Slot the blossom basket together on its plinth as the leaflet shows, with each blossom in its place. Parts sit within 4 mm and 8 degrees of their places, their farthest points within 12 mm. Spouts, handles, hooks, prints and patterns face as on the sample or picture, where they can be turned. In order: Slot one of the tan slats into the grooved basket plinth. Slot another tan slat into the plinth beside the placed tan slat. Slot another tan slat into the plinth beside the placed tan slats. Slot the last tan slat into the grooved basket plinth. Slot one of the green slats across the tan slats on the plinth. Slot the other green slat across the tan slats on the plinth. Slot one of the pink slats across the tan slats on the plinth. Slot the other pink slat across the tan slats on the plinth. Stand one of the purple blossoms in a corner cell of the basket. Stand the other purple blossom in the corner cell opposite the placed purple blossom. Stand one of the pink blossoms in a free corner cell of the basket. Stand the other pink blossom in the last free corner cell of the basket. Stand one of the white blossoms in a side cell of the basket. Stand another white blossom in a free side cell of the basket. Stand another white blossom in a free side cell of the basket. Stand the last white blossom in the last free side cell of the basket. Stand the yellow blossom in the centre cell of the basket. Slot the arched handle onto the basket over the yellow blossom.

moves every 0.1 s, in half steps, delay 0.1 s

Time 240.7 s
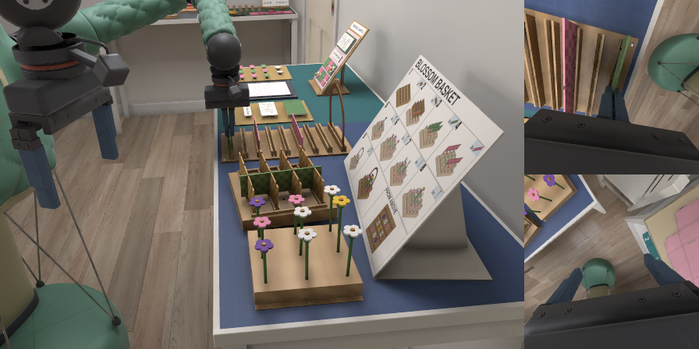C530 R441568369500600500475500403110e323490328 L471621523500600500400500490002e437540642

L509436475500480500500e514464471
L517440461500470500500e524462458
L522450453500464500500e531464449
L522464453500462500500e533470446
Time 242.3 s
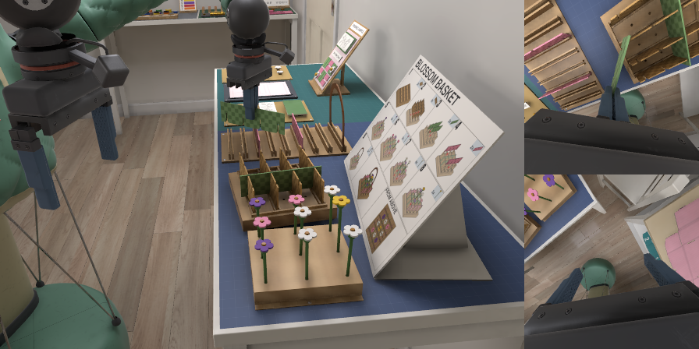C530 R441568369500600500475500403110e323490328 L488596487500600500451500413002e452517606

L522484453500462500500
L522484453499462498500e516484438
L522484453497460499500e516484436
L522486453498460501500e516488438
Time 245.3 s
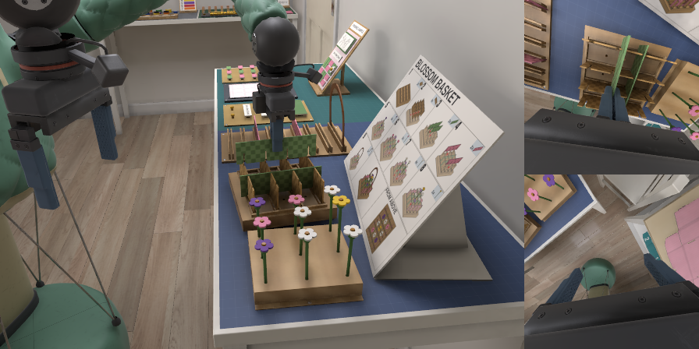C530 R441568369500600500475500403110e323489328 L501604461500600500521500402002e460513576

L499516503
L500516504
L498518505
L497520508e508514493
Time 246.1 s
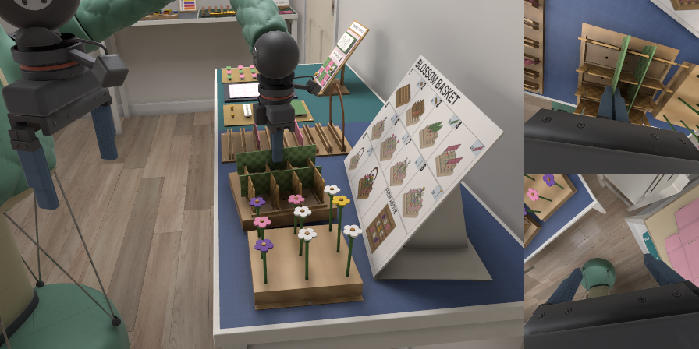C530 R441568369500600500475500403110e323489328 L501610461500600500522500402002e461516576

L497522503
L497526503499500498500
L498530501
L498526501
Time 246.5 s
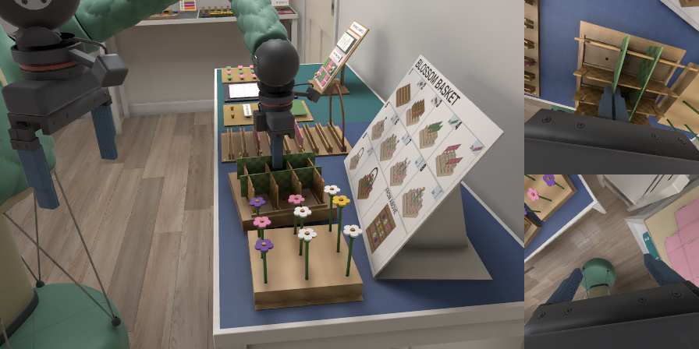C530 R441568369500600500475500403110e323489328 L501614462500600500522500402002e462518576

L498520501
L498520501
hold
hold
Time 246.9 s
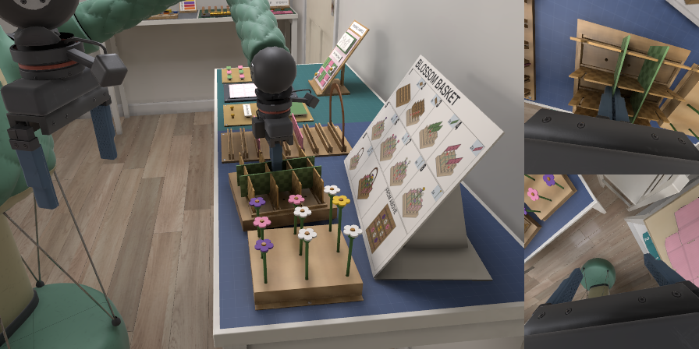C530 R441568369500600500475500403110e323489328 L501617462502600500521500402002e463519575

hold
hold
L499498503500500500500
hold
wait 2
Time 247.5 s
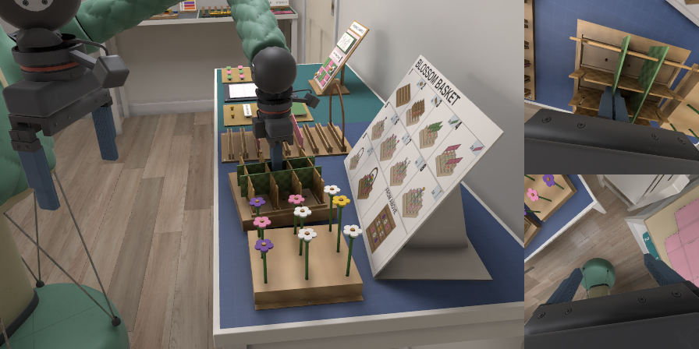C530 R441568369500600500475500403110e323490328 L501617462501600501521500402002e463519575

L497496503
hold
hold
hold
L498496501500500500517
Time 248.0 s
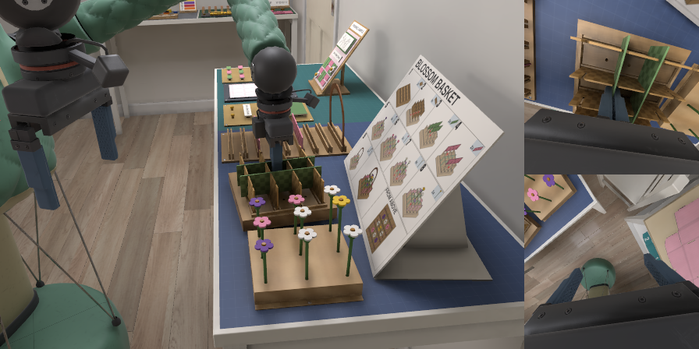C530 R441568369500600500475500403110e323489328 L501617462501600500521500402002e463519575

hold
hold
hold
L499496503
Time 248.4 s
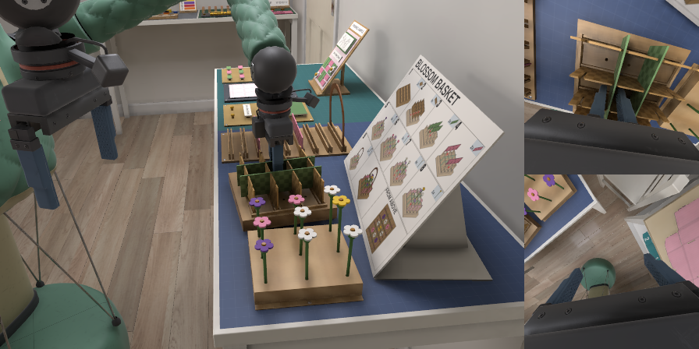C530 R441568369500600500475500403110e323489328 L501616462501600501521500402019e463519575

L499486503499500503500
L499472503
L500450504499502503500
L499436509500506500500e493486503
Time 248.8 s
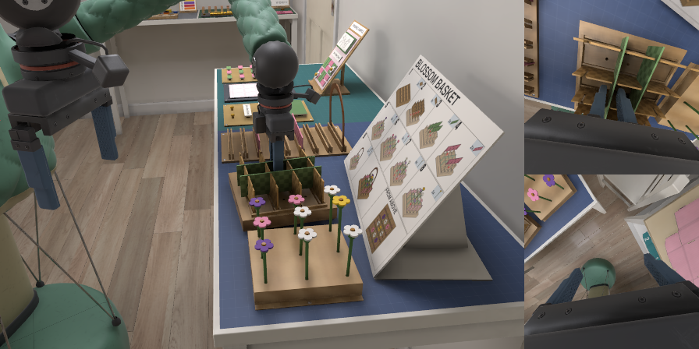C530 R441568369500600500475500403110e323489328 L501613462500600500521500402019e463519576

L502436523500516500500e491486514
L506448536500524500500
L509466550500532500500
L510480554500538500500
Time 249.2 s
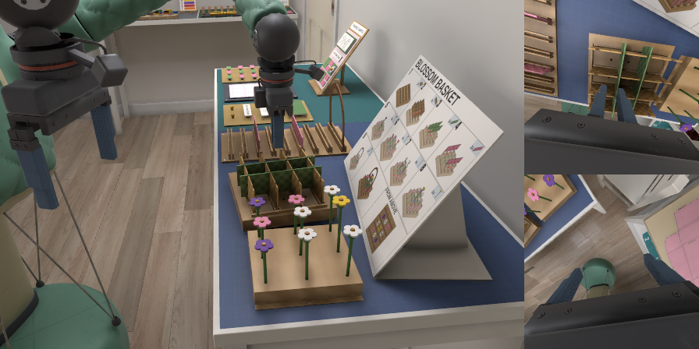C530 R441568369500600500475500403110e323489328 L502602467500600500509500400019e460515581

L511490556500538500500
L510494554500538500500e498520537
L510498554500538500500e497520536
L509500557500540500500e498526537
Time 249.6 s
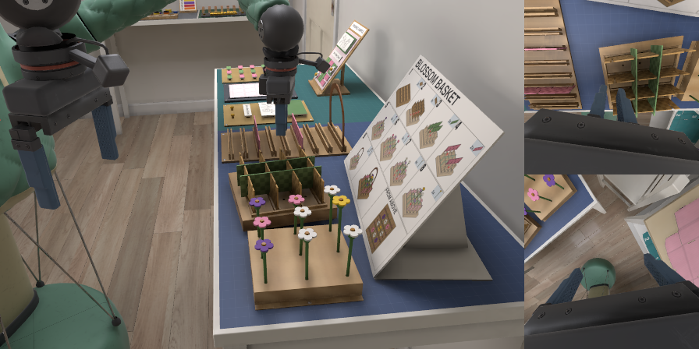C530 R441568369500600500475500403110e323489328 L505600477500600500482500402019e458518591

L509504557500540500500e498528537
L509504557500538500500e497526536
L511504556500538500500e496526534
L510504554500538500500e496528534
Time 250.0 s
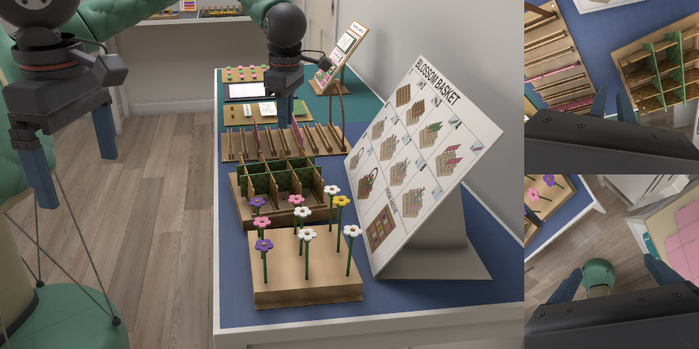C530 R441568369500600500475500403110e323490328 L507601488500600500455500411019e456521601

L509504555500538500500e494526535
L509504555500540500500e494524533
L509504557500540500500
L511504556500538500500
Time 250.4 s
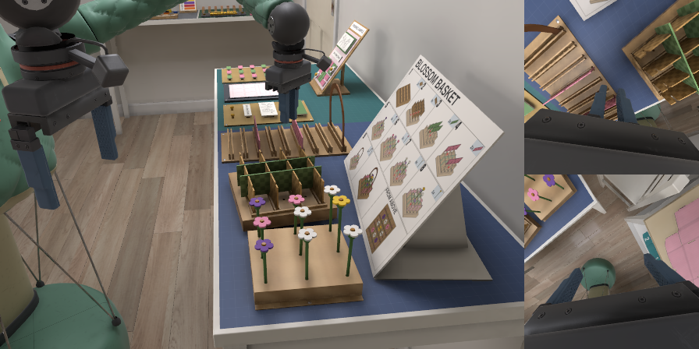C530 R441568369500600500475500403110e323490328 L509602499500600500432500427019e454526610

L511504556500538500500
L509504555500538500500
L509506555500540500500e490520530
L509506555500538500500e491518525
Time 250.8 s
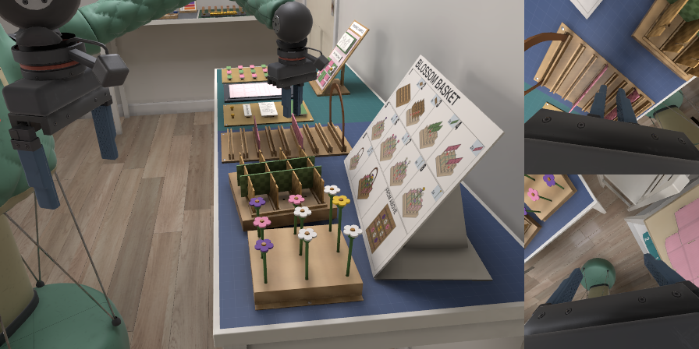C530 R441568369500600500475500403110e323490328 L512604510500600500415500448019e450531619

L510508554500538500500e491520525
L510512554500538500500
L510516552500538500500
L508520548502534499500
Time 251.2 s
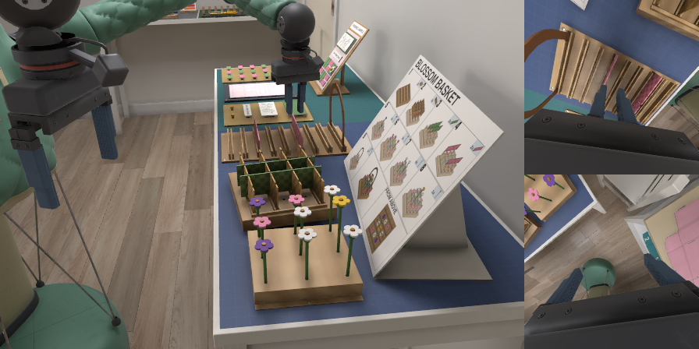C530 R441568369500600500475500403110e323490328 L514606521500600500404499473019e447534626

L506526538502526499500
L503528525500518500500
L501526513e506512498
L500518504
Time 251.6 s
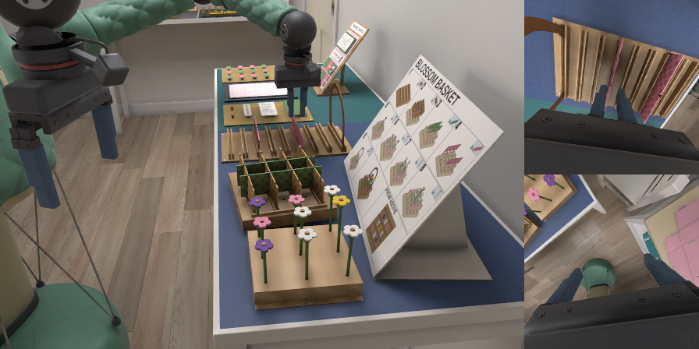C530 R441568369500600500475500403110e323490328 L516612528499600500401499490019e445539631

L497506499499500498500
hold
hold
hold
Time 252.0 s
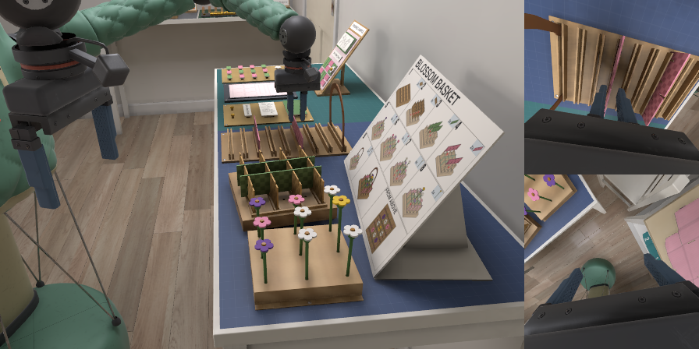C530 R441568369500600500475500403110e323490328 L516614528500600499400500490019e445540632

hold
hold
hold
L499498498
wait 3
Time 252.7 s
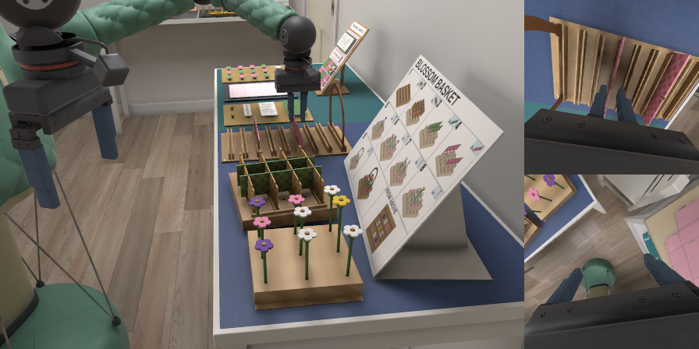C530 R441568369500600500475500403110e323490328 L516614528500600500401500490019e445540631

L498508501
L497520499
L497534499
L498538501
L498532501
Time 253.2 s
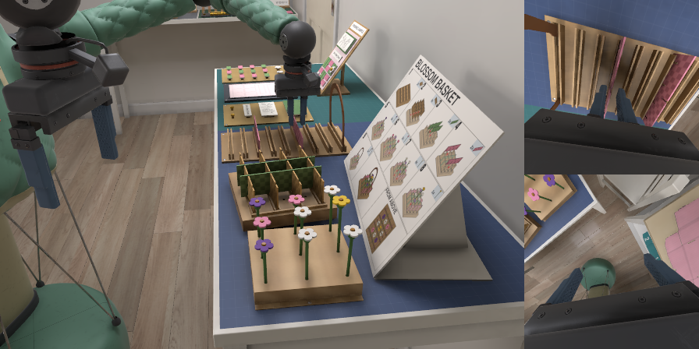C530 R441568369500600500475500403110e323490328 L516618527500600500401500490019e446541631

L498520501
L498510501e510500487
L498502501e508496488
Le508498488
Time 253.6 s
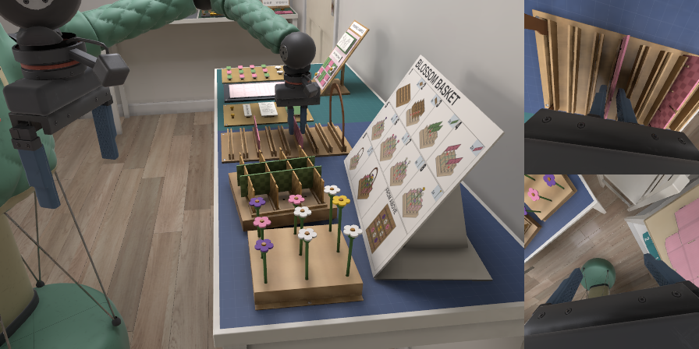C530 R441568369500600500475500403110e323490328 L516624528500600500401500490019e447543631

L498496501500500500481
hold
hold
hold
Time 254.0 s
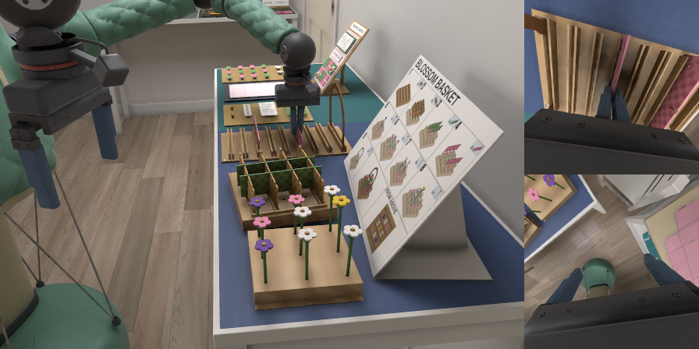C530 R441568369500600500475500403110e323490328 L516624528500600500401500490002e447542631

hold
hold
L497480499
L497462499
L496448491500494500500
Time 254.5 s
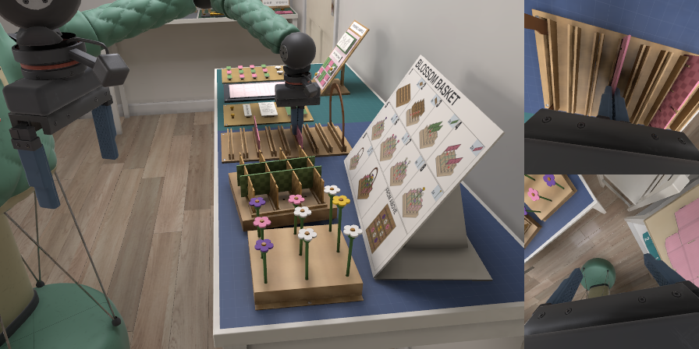C530 R441568369500600500475500403110e323490328 L516623528500600500400500490002e446542631

L496448478500488500500
L493452455502476499500
L491456435500466500500e530472445
L490462425500462500500e533468436
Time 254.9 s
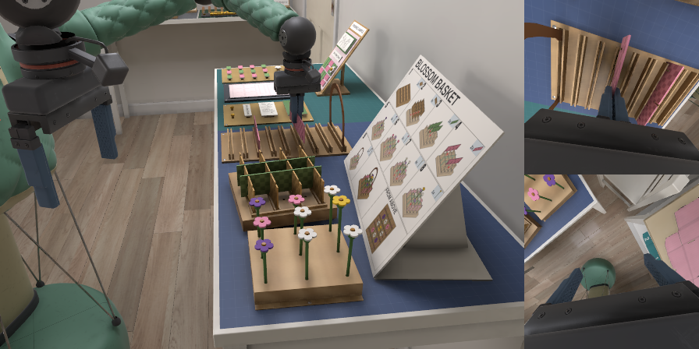C530 R441568369500600500475500403110e323490328 L515613523500600500402500481002e447539628

L491466422500458500500e533468431
L490472425500458500500e533476431
L490474426500460500500e531478432
L490474425500460500500e530478430
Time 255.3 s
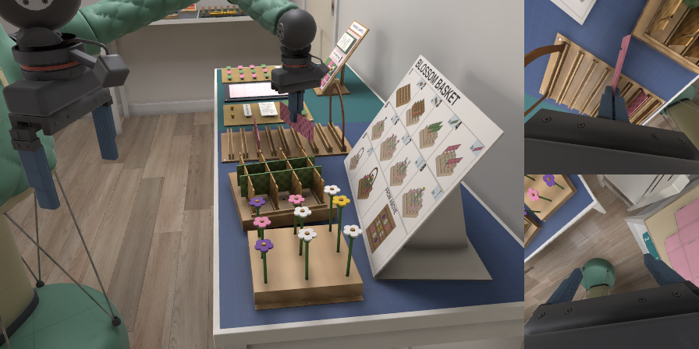C530 R441568369500600500475500403110e323490328 L514607508500600500411500454002e452531617

L490476426498460501500e529480431
L489476423497458499500e527480427
L490476425499458498500e525480426
L490476426500460500500e524482424
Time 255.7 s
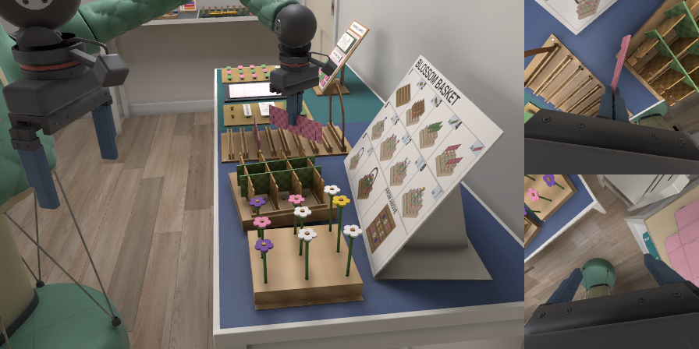C530 R441568369500600500475500403110e323490328 L512602491500600500428500430002e457526604

L490476425500458500500e521480423
L490478426500458500500e519482424
L490476426499458498500e517482422
L490476426497460499500e516484421
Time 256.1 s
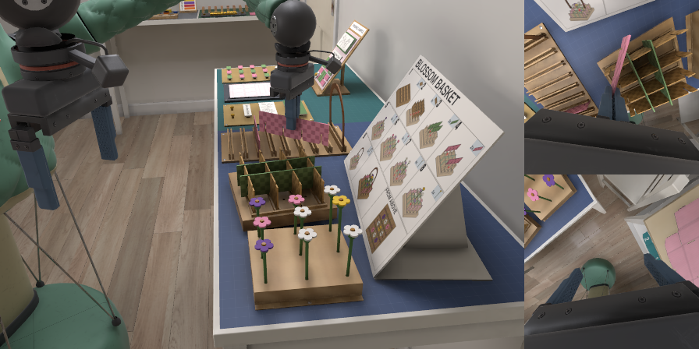C530 R441568369500600500475500403110e323490328 L510598476500600500452500412002e460520590

L490476426497460499500e513484419
L490478425498458501500
L490480426500458500500
L490486425500458500500
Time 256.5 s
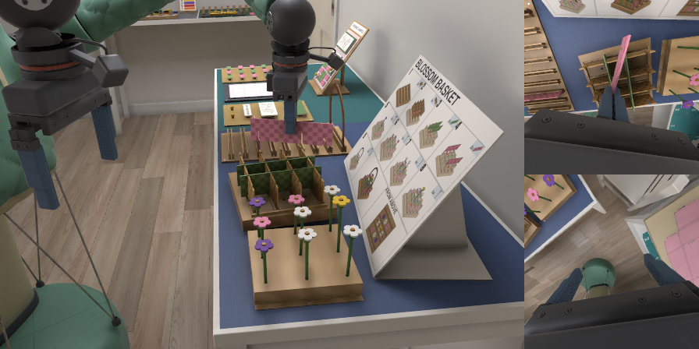C530 R441568369500600500475500403110e323490328 L508594460500600500479500402002e461515576

L491492428500460500500e508492415
L491504433499462498500e506496418
L491514439499466498500e509506425
L494532457498476501500e513520441
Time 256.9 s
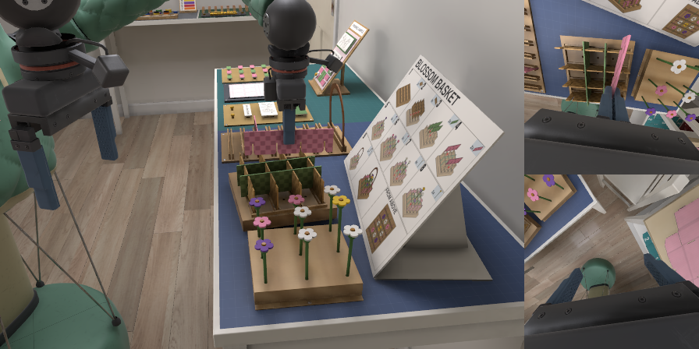C530 R441568369500600500475500403110e323489328 L507593445500600500508500400002e461512561

L496544478498486501500
L497542493
L497526499
hold
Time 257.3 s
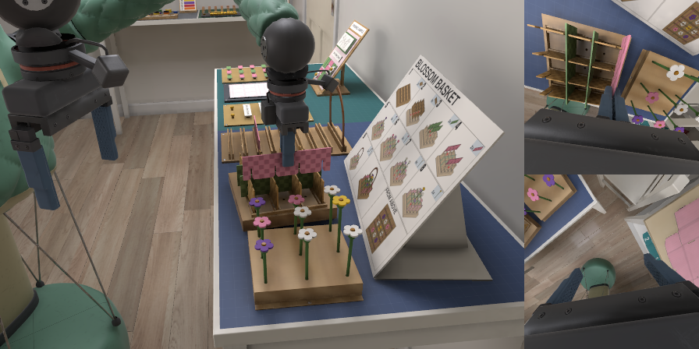C530 R441568369500600500475500403110e323489328 L506601438500600500521500402002e463514554

L499500503
hold
hold
hold
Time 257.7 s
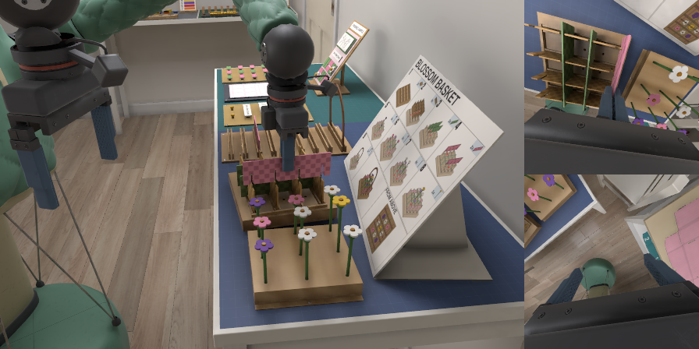C530 R441568369500600500475500403110e323489328 L506602438500600500520500402002e463515554

hold
L498496505
L498496505
hold
hold
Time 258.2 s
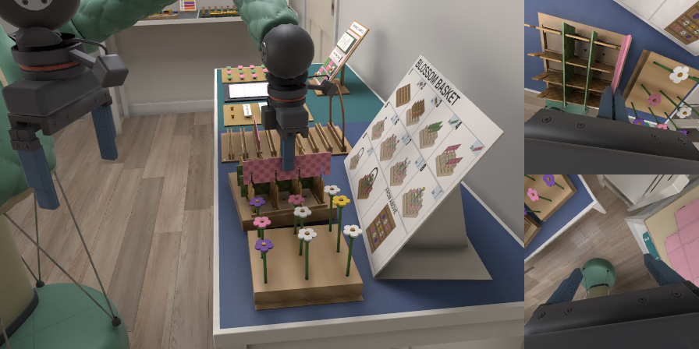C530 R441568369500600500475500403110e323489328 L506603438500600500520500402002e463515554

L499498503
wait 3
L497500503500498500500
L497504503
L499510503
L499514503
L499516503
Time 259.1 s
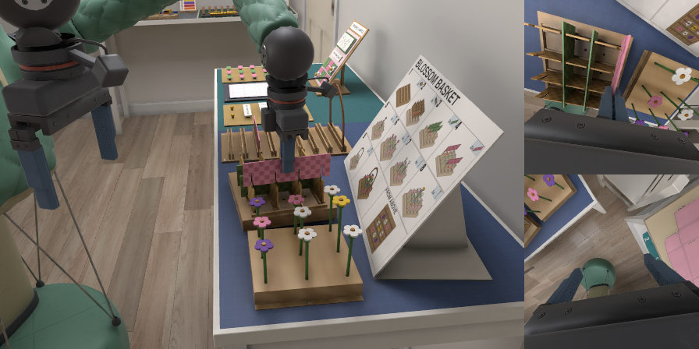C530 R441568369500600500475500403110e323489328 L506604438500600500521500402002e464516554

L497516503
L498516505
L497518508
L496518506
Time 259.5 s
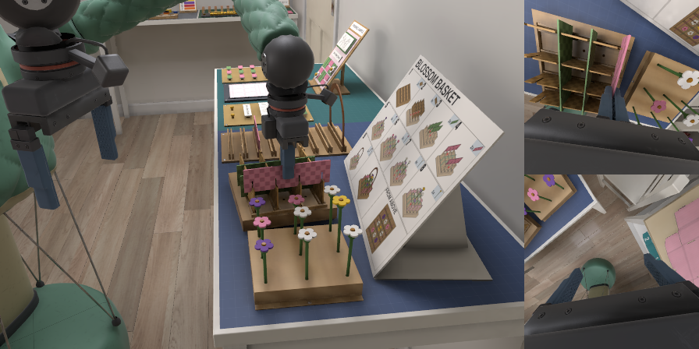C530 R441568369500600500475500403110e323489328 L506607439500600500521500402002e465517554

L497516503e507514484
L499516503
L497514503
L497518503
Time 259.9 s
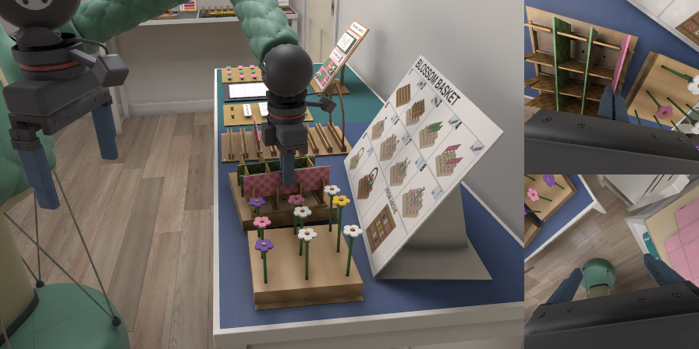C530 R441568369500600500475500403110e323489328 L506611439500600500521500402002e465518554

L499520503
L499528503
L498526501
L496518501
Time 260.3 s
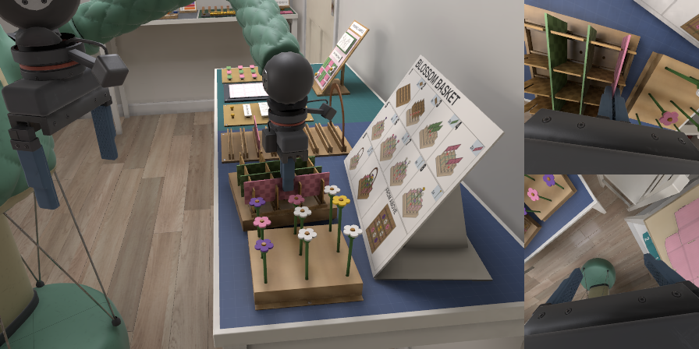C530 R441568369500600500475500403110e323489328 L506615439500600500521500402002e466520554

L497514503
hold
hold
hold
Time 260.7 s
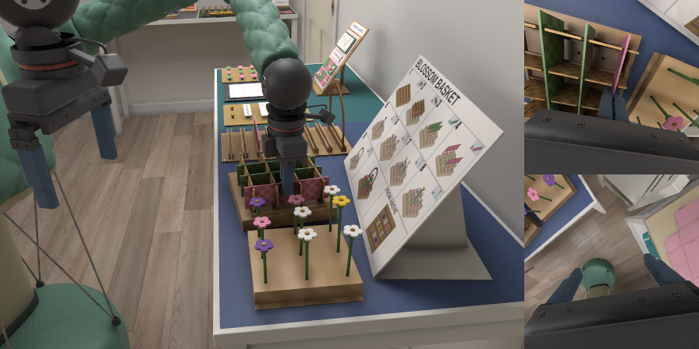C530 R441568369500600500475500403110e323489328 L506617439500600499521499402002e466521554

hold
L499498503500500500500
hold
hold
hold
